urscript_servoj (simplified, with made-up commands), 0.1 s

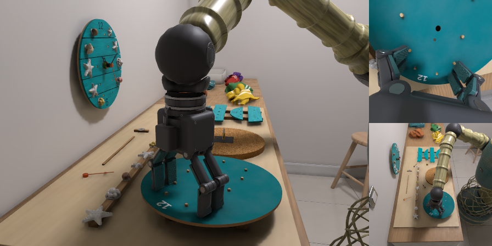R joints 123 -9 52 75 -43 -65 22, 747 267 62, 0 0 -100, -64 77 0, 100. Torso joints 471. Base. Camera 775 709 317, -6 -96 -28, -100 6 -1
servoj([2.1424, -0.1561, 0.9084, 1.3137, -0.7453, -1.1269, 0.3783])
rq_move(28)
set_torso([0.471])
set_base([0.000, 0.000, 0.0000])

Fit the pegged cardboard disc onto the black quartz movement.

servoj([2.1937, -0.0987, 0.9097, 1.3789, -0.7331, -1.1332, 0.4271])
rq_move(39)
set_base([0.000, 0.000, 0.0002])
